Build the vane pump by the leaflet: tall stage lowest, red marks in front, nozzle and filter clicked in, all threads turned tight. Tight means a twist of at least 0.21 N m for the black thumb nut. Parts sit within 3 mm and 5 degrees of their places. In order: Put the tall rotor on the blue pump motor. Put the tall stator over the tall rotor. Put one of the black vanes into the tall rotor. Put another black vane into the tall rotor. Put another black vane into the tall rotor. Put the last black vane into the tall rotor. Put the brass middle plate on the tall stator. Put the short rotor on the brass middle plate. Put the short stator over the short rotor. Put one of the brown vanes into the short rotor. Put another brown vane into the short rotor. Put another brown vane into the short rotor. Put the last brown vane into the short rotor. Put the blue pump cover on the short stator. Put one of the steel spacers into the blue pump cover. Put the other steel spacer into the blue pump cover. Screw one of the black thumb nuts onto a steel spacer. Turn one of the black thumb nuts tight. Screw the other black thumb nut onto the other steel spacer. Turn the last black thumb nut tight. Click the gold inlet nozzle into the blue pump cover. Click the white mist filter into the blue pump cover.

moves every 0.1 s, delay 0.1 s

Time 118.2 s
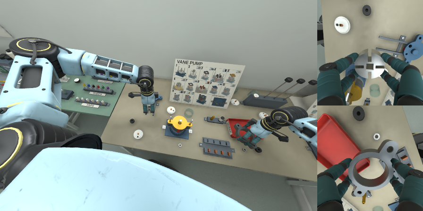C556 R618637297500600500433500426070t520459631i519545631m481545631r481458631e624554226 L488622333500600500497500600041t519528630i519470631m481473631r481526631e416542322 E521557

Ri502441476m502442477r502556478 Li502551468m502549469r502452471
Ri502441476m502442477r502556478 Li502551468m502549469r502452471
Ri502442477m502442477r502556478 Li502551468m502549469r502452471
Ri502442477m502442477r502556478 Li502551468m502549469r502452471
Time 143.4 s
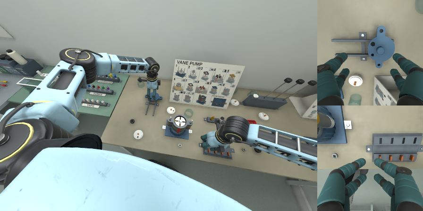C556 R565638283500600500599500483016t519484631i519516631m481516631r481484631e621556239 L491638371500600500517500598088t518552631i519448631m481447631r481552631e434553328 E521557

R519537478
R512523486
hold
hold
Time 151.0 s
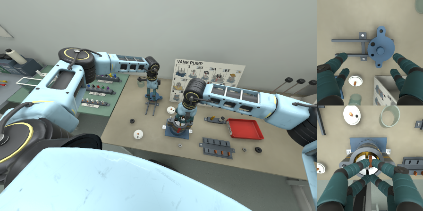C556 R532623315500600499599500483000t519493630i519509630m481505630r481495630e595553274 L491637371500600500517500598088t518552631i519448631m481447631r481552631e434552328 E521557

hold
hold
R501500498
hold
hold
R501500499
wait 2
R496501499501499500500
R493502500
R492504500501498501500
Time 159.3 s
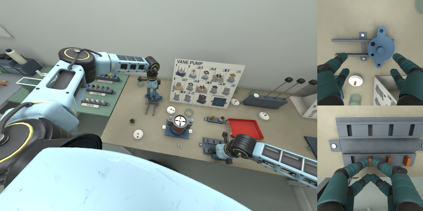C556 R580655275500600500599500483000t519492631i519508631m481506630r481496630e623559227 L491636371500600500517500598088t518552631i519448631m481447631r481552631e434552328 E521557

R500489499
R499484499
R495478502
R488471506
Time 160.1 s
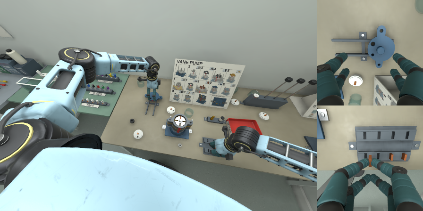C556 R573642280500600500599500483000t519492630i519508631m481506630r481496630e623556229 L491636371500600500517500598088t518552631i519448631m481447631r481552631e434552329 E521557

R446458531e481493558
R445458531e476489560
R444459531e471490559
R443462532e466490558
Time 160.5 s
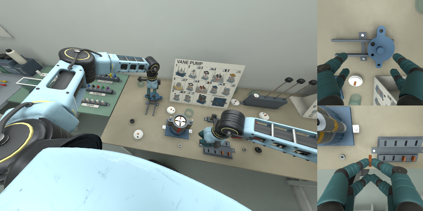C556 R557629289501600500599499483000t519492630i519508631m481506630r481496630e619554245 L491637371500600500517500598088t518552631i519448631m481447631r481552631e434552328 E521557

R442468533e461493556
R441477533
R446489529
R458502523
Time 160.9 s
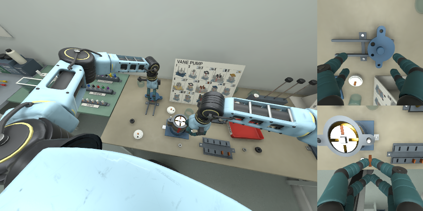C556 R540620299501600500599499483000t519492630i519508631m481506630r481496630e608552263 L491637371500600500517500598088t518552631i519448631m481447631r481552631e434552328 E521557

R472508514
R486509507
hold
hold
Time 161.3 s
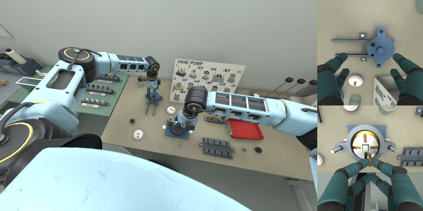C556 R531621304501600500599499483000t519492630i519508631m481506630r481496630e599553271 L491637370500600500517500598088t518552631i519448631m481447631r481552631e434552328 E521557

hold
hold
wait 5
R497502499
R494505500499500501500
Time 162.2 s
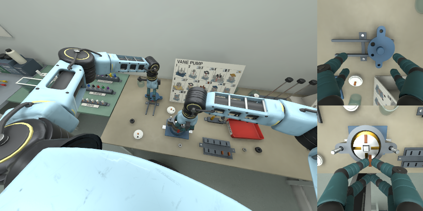C556 R531622304500600500599500483000t519492630i519508631m481506630r481496630e598554271 L491637371500600500517500598088t518552631i519448631m481447631r481552631e434552328 E521557

R493507500
R495508500
R498508500
R500509500
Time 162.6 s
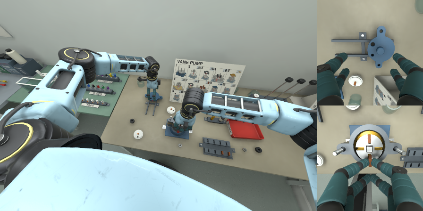C556 R529624305500600499599500483000t519492630i519508631m481506630r481496630e597555272 L491637371500600500517500598088t518552631i519448631m481447631r481552631e434552328 E521557

hold
R501505499
hold
hold
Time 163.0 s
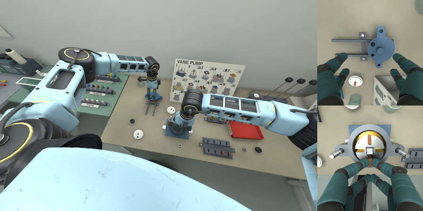C556 R529626305499600499599500483000t519492630i519508631m481506630r481496630e597556272 L491637371500600500517500598088t518552631i519448631m481447631r481552631e434552328 E521557

hold
R500500499
hold
hold
hold
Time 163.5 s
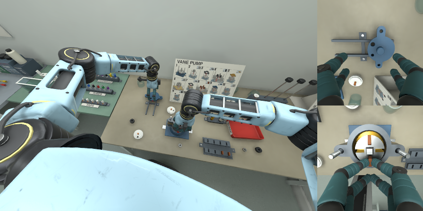C556 R529626305499600499599500483000t519492630i519508631m481506630r481496630e597556272 L491637371500600500517500598088t518552631i519448631m481447631r481552631e434552328 E521557

Rt500508496i500487494m500489494r500511494
Rt500499500i500499500m500499500r500499500
Rt500498500i500502500m500502500r500498500
Rt500496500i500504500m500504500r500496500
Rt500494500i500507500m500507500r500492500
Rt500494500i500506499r500492500
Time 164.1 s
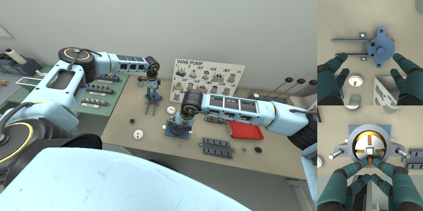C556 R529626305499600499599500483006t519489631i519511631m481509631r481493631e597556272 L491637371500600500517500598088t518552631i519448631m481447631r481552631e434552328 E521557

Rt500497500i500504499m500505500
Ri500501500r500496500
hold
hold
R503492497
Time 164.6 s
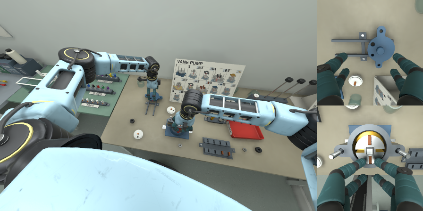C556 R529626305499600499599500483015t519485631i519516631m481515631r481485631e597556272 L491637371500600500517500598088t518552631i519448631m481447631r481552631e434552328 E521557

R507485495
R522483487
R538487479
R552498472
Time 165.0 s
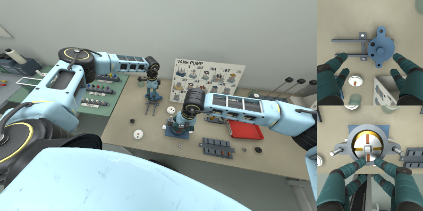C556 R531623304499600499599500483015t519485631i519516631m481515631r481485631e599555271 L491637371501600500517500598088t518552631i519448631m481447631r481552631e434552328 E521557

R560509468
R562520467500499500500
R562527466
R560531466
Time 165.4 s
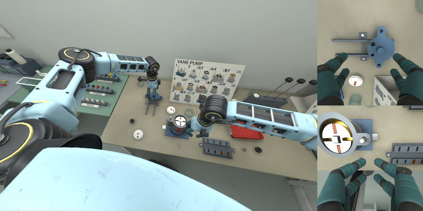C556 R547624296499600500599501483015t519485631i519516631m481515631r481485631e612554258 L491636371500600500517500598088t518552631i519448631m481447631r481552631e434552328 E521557

R559534466500500499500
R559535467
R559535467e517501442
R559536468e513497446
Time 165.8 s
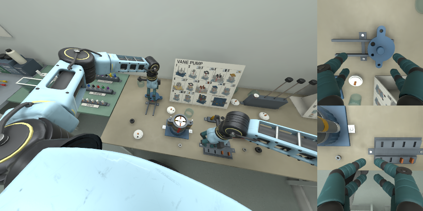C556 R565634286499600500599501484015t519485631i519516631m481515631r481485631e621555239 L491636371500600500517500598088t518552631i519448631m481447631r481552631e434552328 E521557

R557537469
R549537473
R539537478
R526532485
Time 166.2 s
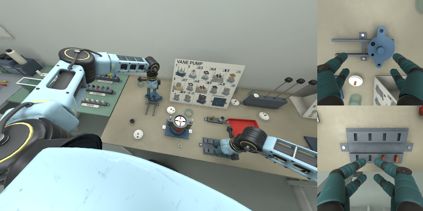C556 R582646277499600500599501484015t519485631i519516631m481515631r481485631e624555224 L491637371500600500517500598088t518552631i519448631m481447631r481552631e434552328 E521557

R514527491
R506517496
R501509499
hold
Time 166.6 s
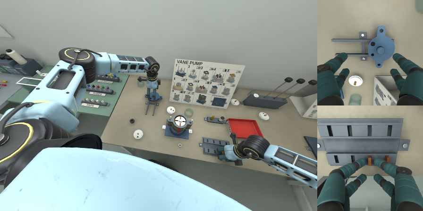C556 R589655274499600500599500484015t519485631i519516631m481515631r481485631e624557221 L491637371500600500517500598088t518552631i519448631m481447631r481552631e434552328 E521557

hold
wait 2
R498501499
R497502500
hold
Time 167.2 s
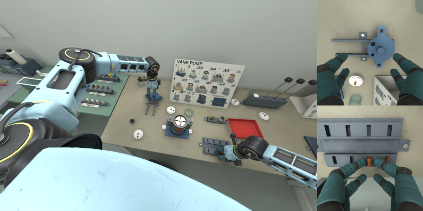C556 R589655274500600500599500484015t519485631i519515631m481515631r481485631e624557221 L491637371500600500517500598088t518552631i519448631m481447631r481552631e434552329 E521557

hold
hold
Rt500499501
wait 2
Rt500504500i500495500m500496500r500504500
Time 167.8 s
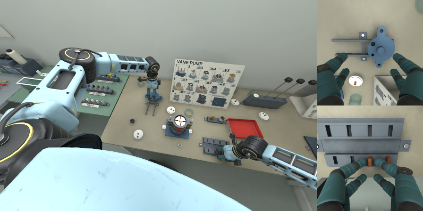C556 R589655274500600500599500484015t519485631i519516631m481515631r481485631e624557222 L491637371500600500517500598088t518552631i519448631m481447631r481552631e434552329 E521557

hold
Rt500505500r500504500
R499502499t500505500i500495500m500496500r500504500
Rt500504500m500496500r500504500
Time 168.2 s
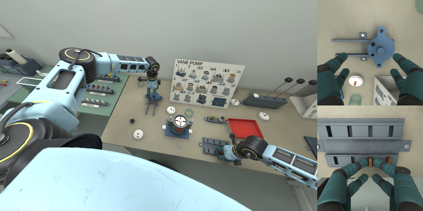C556 R589655274500600500599500484008t519489631i519513631m481512631r481488631e624557221 L491637371500600500517500598088t518552631i519448631m481447631r481552631e434552329 E521557

Rt500505500i500496500r500504500
Rt500499500i500501500m500496500r500504500
Rt500499500m500496500r500504500
Rr500504500
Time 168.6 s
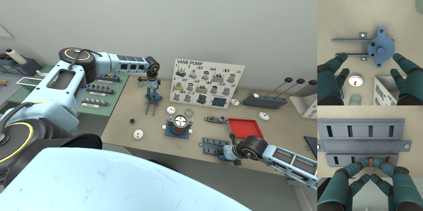C556 R589655274500600501599500484004t519492631i519512631m481508631r481492631e624557221 L491637371500600500517500598088t518552631i519448631m481447631r481552631e434552329 E521557

Rt500506498i500492497m500494497r500507497
Rt500512495i500483493m500485492r500515491
Rt500516492i500476488m500478487r500522486
R499499499
R499495499m500480488r500520488
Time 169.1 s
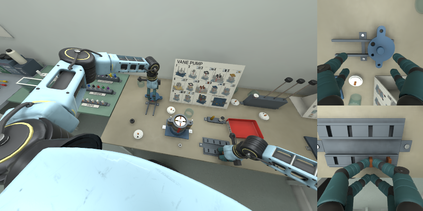C556 R589655274500600500599500484000t519493630i519510630m481506630r481495630e624557221 L491637371500600500517500598088t518552631i519448631m481447631r481552631e434552329 E521557

R499490499t500514493
R499484499
R495478501500497500500
R489471506500493500500
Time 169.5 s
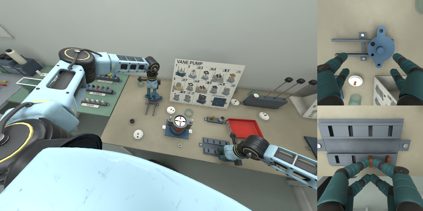C556 R588653274500600500599500484000t519494630i519510630m481506630r481495630e624557220 L491637371500600500517500598088t518552631i519448631m481447631r481552631e434552328 E521557

R478465513500485500500
R467461521500478500500
R457458528500471500500
R451458531500466500500e493492550
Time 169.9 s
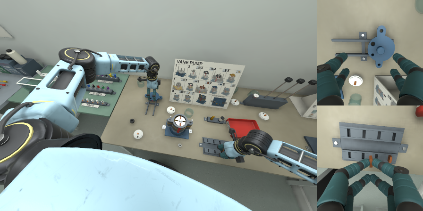C556 R584644277500600500600500495000t519494630i519510630m481506630r481495630e624555222 L491637371500600500517500598088t518552631i519448631m481447631r481552631e434552329 E521557

R448458532500462500500e489487557
R447458532500459500500e485485559
R447458533501457500500
R446458533500456501500
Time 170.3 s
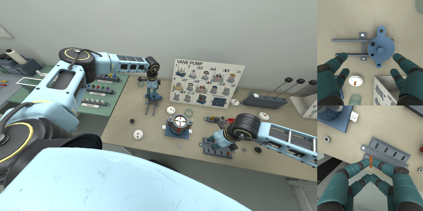C556 R569632287500600500595500532000t519494630i519510630m481506630r481495630e622552237 L491637371500600500517500598088t518552631i519448631m481447631r481552631e434552328 E521557

R446460533500456501500
R445462534500456501500
R444466534501458501500
R441473536501459501500
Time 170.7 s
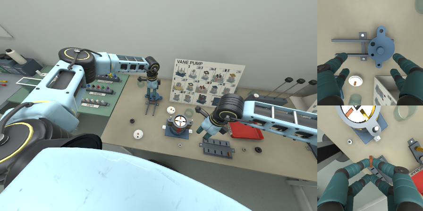C556 R553619297500600500571500571000t519494630i519510630m481506630r481495630e614547255 L491637371500600500517500598088t518552631i519448631m481447631r481552631e434552328 E521557

R443487535501462500500
R446505532501466501500
R457520525501471501500
R472529516501478501500
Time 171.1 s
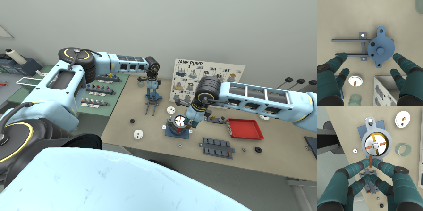C556 R536614308500600500536500593000t519494630i519510630m481506630r481495630e601546270 L491637371500600500517500598088t518552631i519448631m481447631r481552631e434552328 E521557

R486527508501486501500
R495519502
R499510499501497500500
hold
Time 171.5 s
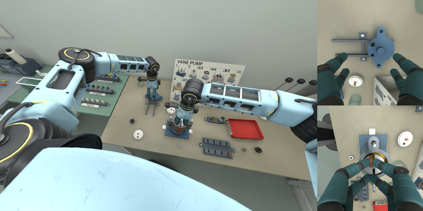C556 R529621312499600499518501598000t519494630i519510630m481506630r481495630e594550275 L491637370500600500517500598088t518552631i519448631m481447631r481552631e434552328 E521557

hold
R501500499
hold
R502501501
R503503504502500499500
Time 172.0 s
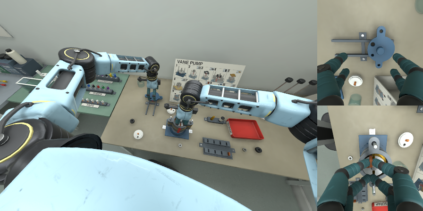C556 R529622313499600500517500599000t519494630i519510630m481506630r481495630e594550275 L491637371500600500517500598088t518552631i519448631m481447631r481552631e434552328 E521557

R504506505502500498500
R503507503
R503508501
R502508499
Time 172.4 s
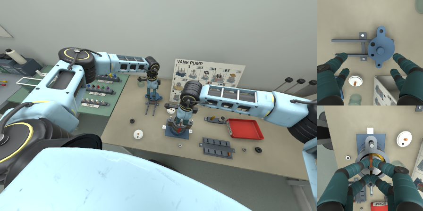C556 R530624314501600502517498599000t519494630i519510630m481506630r481495630e593551275 L491637371500600500517500598088t518552631i519448631m481447631r481552631e434552328 E521557

R502507499
R501506499
hold
hold
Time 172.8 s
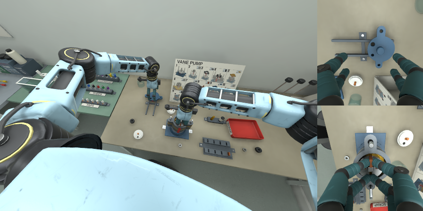C556 R530626314501600502517498599000t519494630i519510630m481506630r481495630e593552275 L491637371500600500517500598088t518552631i519448631m481447631r481552631e434552328 E521557

hold
hold
Rt500510495i500483491m500485491r500515491
Rt500504499i500494498m500495498r500505498
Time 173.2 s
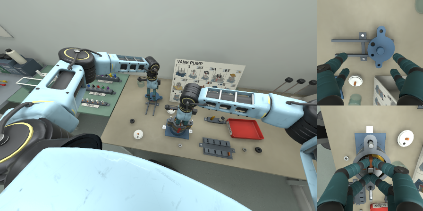C556 R530627314501600502517498599000t519494630i519510630m481506630r481495630e593552275 L491637371500600500517500598088t518552631i519448631m481447631r481552631e434552328 E521557

Rt500499500i500501500m500501500r500499500
Rt500497500i500503500m500503500r500497500
Rt500495500i500505500m500505500r500495500
Rt500493500i500506500m500507500r500493500
Rr500493500
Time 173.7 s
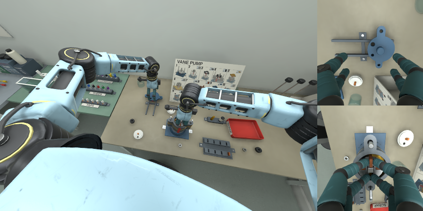C556 R530627314501600502517498599006t519490630i519513631m481509630r481492630e593552275 L491637371500600500517500598088t518552631i519448631m481447631r481552631e434552328 E521557

Ri500501501m500505501r500495501
hold
Ri500498500
Ri500499500r500499500
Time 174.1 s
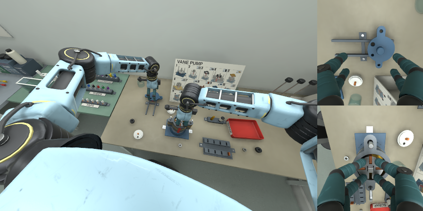C556 R530627314501600502517498599015t519485631i519516631m481515631r481485631e593552275 L491637371500600500517500598088t518552631i519448631m481447631r481552631e434552328 E521557

Rt500500501
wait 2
R501491498500501500500
R502481498500504500500
R507466494500510500500
R515456489500516500500
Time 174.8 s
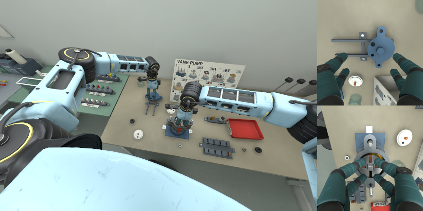C556 R530624314501600502519498598015t519485631i519516631m481515631r481485631e593551275 L491637371500600500517500598088t518552631i519448631m481447631r481552631e434552328 E521557

R531460480500522500500
R545472471500527501500e540483466
R556492464500532501500
R560508461500535501500
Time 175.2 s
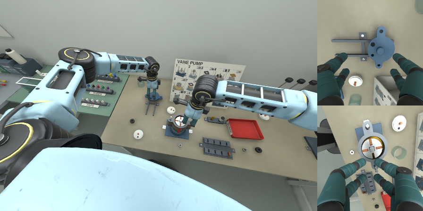C556 R539613309501600502540498592015t519485631i519516631m481515631r481485631e601545270 L491637370501600500517500598088t518552631i519448631m481447631r481552631e434552328 E521557

R560522461499537500500
R559531462499539500500
R557536462499540500500
R556539463499540500500
